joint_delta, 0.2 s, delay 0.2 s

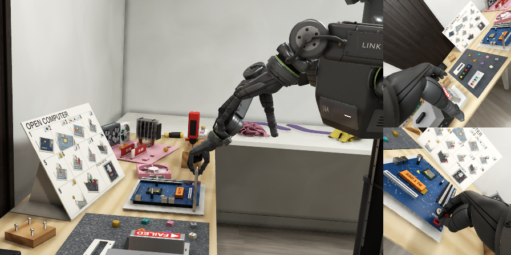R joints 64 73 -103 121 18 -58 94, 435 -313 69, 1 0 -100, 96 -27 1, 7, tips 13 30 103, 20 50 105, 5 49 106, -9 36 47, -18 35 43. L joints 132 74 -123 113 99 -56 6, 494 294 351, 0 0 -100, -87 50 0, 81, tips 13 10 103, 18 -89 104, 3 -90 105, -11 -90 102, -24 -88 86. Torso joints 748. Base. Camera 785 1065 513, -22 -95 -20, -98 21 6

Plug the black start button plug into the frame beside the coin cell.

R498501497492499517489493t506542470i495475486m498474483r500500500l500500500 B500500500
